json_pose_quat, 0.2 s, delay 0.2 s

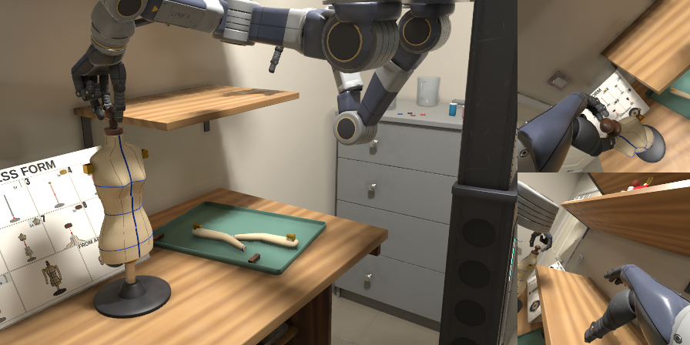R 484 -96 464, 38 55 -74, 57 49 66, 96, tips 15 -12 123, 21 106 124, 4 106 125, -13 107 122, -28 104 102. L 499 397 394, -1 -1 -100, -97 26 1, 37, tips 15 -21 125, 24 -73 125, 6 -73 126, -10 -41 65, -22 -39 59. Base. Camera -227 1043 560, 51 -81 -30, -85 -52 -3
{"right": {"position": [0.484, -0.096, 0.464], "rotation": [0.075, 0.360, 0.861, 0.350], "gripper": 0.096, "thumb": [0.015, -0.012, 0.123], "index": [0.021, 0.106, 0.124], "middle": [0.004, 0.106, 0.125], "ring": [-0.013, 0.107, 0.122], "little": [-0.028, 0.104, 0.102]}, "left": {"position": [0.499, 0.397, 0.394], "rotation": [0.010, 0.609, -0.793, 0.001], "gripper": 0.037, "thumb": [0.015, -0.021, 0.125], "index": [0.024, -0.073, 0.125], "middle": [0.006, -0.073, 0.126], "ring": [-0.010, -0.041, 0.065], "little": [-0.022, -0.039, 0.059]}, "base": [0.000, 0.000, 0.000]}

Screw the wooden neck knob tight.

{"right": {"position": [0.484, -0.098, 0.465], "rotation": [0.076, 0.360, 0.861, 0.351]}, "left": {"position": [0.498, 0.394, 0.395], "rotation": [0.011, 0.880, -0.474, -0.002], "ring": [-0.010, -0.040, 0.066], "little": [-0.021, -0.039, 0.060]}}
